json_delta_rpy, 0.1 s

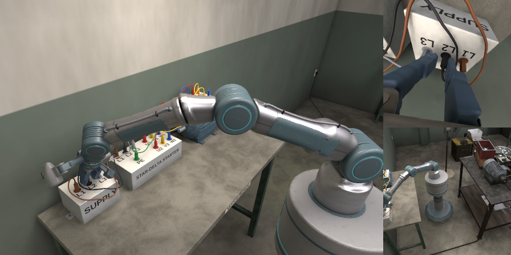R 541 671 113, 46 14 -88, -30 95 0, 22. Base. Camera -196 765 731, 70 -50 -52, -56 -83 4

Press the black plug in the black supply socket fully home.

{}
